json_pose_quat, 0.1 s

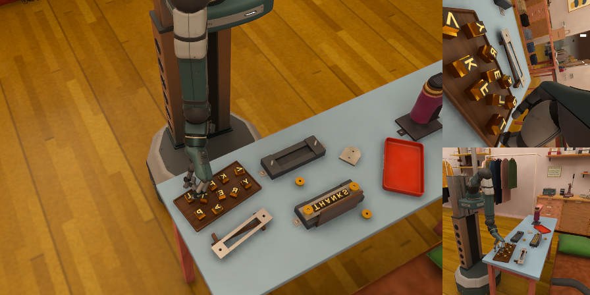R 500 -232 776, 8 -52 -85, 99 15 0, 15, tips 15 25 125, 15 68 125, 6 44 75. Camera 1160 -403 1894, -55 22 -80, 39 92 -1
{"arm": {"position": [0.500, -0.232, 0.776], "rotation": [0.206, 0.627, 0.729, -0.178], "gripper": 0.015, "thumb": [0.015, 0.025, 0.125], "index": [0.015, 0.068, 0.125], "middle": [0.006, 0.044, 0.075]}}

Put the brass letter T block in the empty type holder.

{"arm": {"position": [0.502, -0.234, 0.761], "rotation": [0.212, 0.624, 0.731, -0.180], "gripper": 0.016}}
